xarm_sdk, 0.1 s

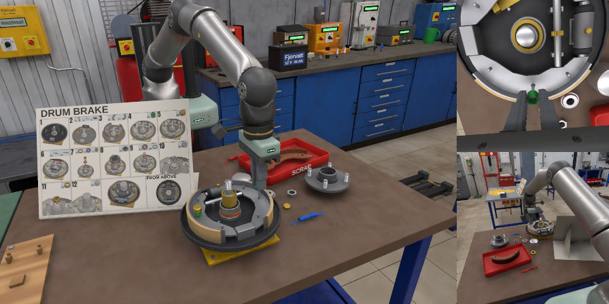R 710 96 116, 0 0 -100, -100 0 0, 14. Camera 1232 -169 487, -84 31 -44, 37 93 -6
arm.set_servo_cartesian([710.1, 96.1, 115.9, -179.9, 0.2, -89.7])
arm.set_gripper_position(111)

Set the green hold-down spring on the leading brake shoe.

arm.set_servo_cartesian([710.1, 96.2, 110.9, -179.9, -0.3, -89.7])
arm.set_gripper_position(0)
